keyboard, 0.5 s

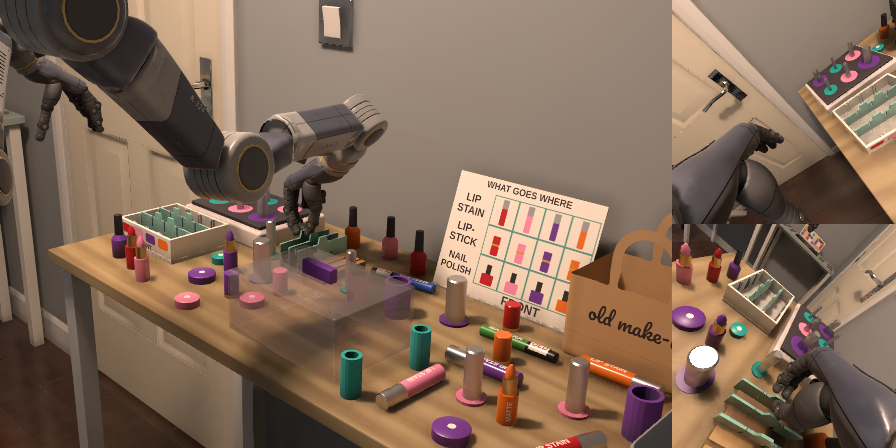R -47 479 1337, 0 100 1, -71 -1 71, 7, tips 15 36 124, 24 57 126, 7 58 125, -10 40 66, -22 39 60. L -493 347 1492, 0 100 0, -70 0 -72, 96, tips 15 12 123, 21 -106 124, 4 -106 125, -13 -107 122, -28 -104 102. Base. Camera 539, 1 33 94, 100 -2 0

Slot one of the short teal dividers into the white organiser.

R> d1 r4 s1 x7 thumb 1 5 -2 index -1 -6 -1 middle -1 -4 -2 ring 0 0 -1 little 1 0 -1
